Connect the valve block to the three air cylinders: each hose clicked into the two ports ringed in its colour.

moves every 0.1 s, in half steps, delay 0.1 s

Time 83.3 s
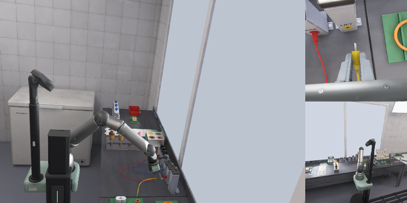C520 R544764609542591504510500400012e439670618

R457446478500508503500
R454446475500508503500
R451450475500508503500
R450454473501508501500
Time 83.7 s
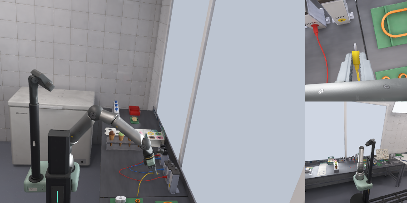C520 R535753604540591502505500400012e431664618

R448454475501508501500
R445456472500510503500
R443460475500510503500
R443460475499508501500
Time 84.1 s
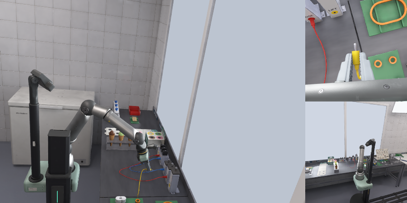C520 R522742598539592499497500400012e417656620

R440462475499508501500
R440464475500510503500
R440466477500510503500
R437468480500510503500
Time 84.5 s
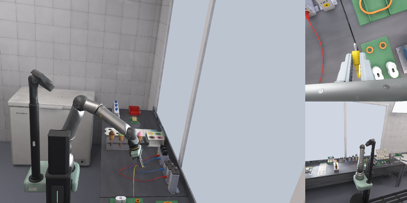C520 R510735593538592496491500400012e407652622

R434470483501510501500
R432470484501508501500
R432472484500508503500
R432474484500508503500
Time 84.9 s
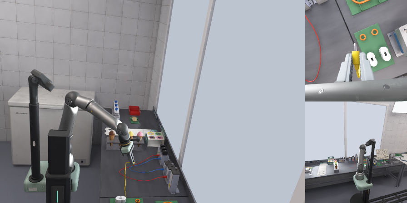C520 R493727589537593494483500401012e391648625

R432474484500508503500
R431474483500508503500
R431478486500508503500
R430478484501510501500e446500524
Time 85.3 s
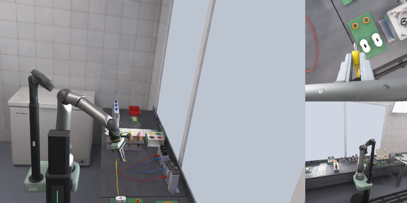C520 R478722586535593491477500403012e378647629

R428480486501508501500
R430480487500508503500
R430482487500508503500
R430484484500508503500
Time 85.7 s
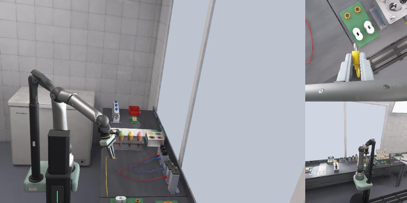C520 R464718583534593490471500404012e368648633

R434486486500508500500
R439490489501506501500
R449492490500504503500e471508522
R461494493500504503500
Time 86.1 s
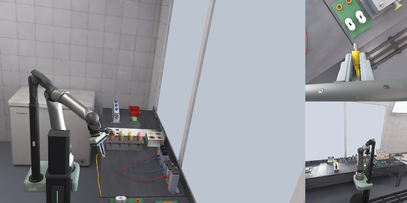C520 R449715580533594488466500406012e356650639

R475496497500504500500
R485498495
R493498498
hold
